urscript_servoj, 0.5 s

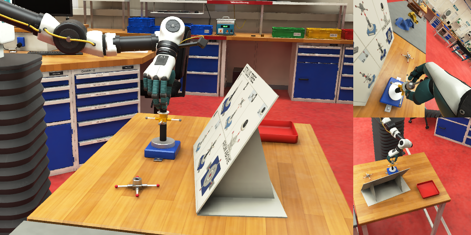R joints 62 -7 31 -38 -108 110, 603 -259 154, 0 0 -100, -34 -94 0, 26, tips 15 26 124, 24 67 125, 6 68 125, -10 40 66, -21 39 60. Torso joints 408. Base. Camera 619 -1398 437, 2 96 -28, 100 -1 2
servoj([1.0819, -0.1296, 0.5462, -0.6658, -1.8794, 1.9191])
rq_move(185)
set_thumb([0.015, 0.026, 0.124])
set_index([0.024, 0.067, 0.125])
set_middle([0.006, 0.068, 0.125])
set_ring([-0.010, 0.040, 0.066])
set_little([-0.021, 0.039, 0.060])
set_torso([0.408])
set_base([0.000, 0.000, 0.0000])

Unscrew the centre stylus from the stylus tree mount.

servoj([1.0789, -0.1302, 0.5542, -0.6673, -1.8803, 1.9089])
rq_move(210)
set_thumb([0.015, 0.030, 0.124])
set_index([0.024, 0.062, 0.125])
set_middle([0.006, 0.063, 0.125])
set_ring([-0.010, 0.040, 0.065])
set_little([-0.022, 0.039, 0.059])
set_base([0.000, 0.000, 0.0001])
